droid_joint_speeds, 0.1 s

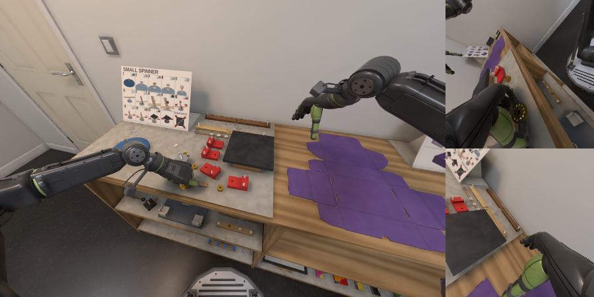R joints 99 61 -82 100 78 -73 32, 539 -287 207, 0 1 -100, 99 15 0, 96, tips 15 -12 123, 21 106 124, 4 106 125, -13 107 122, -28 104 102. L joints 71 57 -84 110 101 -50 -64, 427 141 12, 27 -7 -96, 20 98 -1, 23, tips 16 -20 106, 17 -73 107, 6 -44 70, -10 -40 62, -21 -39 56. Torso joints 379. Base. Head 0 44. Camera 105 0 512, 72 0 -69, 0 -100 0

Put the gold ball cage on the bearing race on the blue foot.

[0.00, 0.00, 0.00, 0.00, 0.00, 0.00, 0.00, 0.00, 0.000, 0.000, 0.000, 0.000, 0.000, 0.000, 0.000, 0.000, 0.000, 0.000, 0.000, 0.000, 0.000, 0.000, 0.000, 0.12, 0.06, 0.09, 0.11, 0.07, -0.14, 0.11, 0.91, 0.008, -0.014, -0.003, 0.000, 0.000, 0.000, 0.000, 0.000, 0.000, 0.001, 0.001, -0.014, -0.003, -0.002, -0.009, 0.000, 0.000, 0.000, 0.00, 0.00, 0.00]
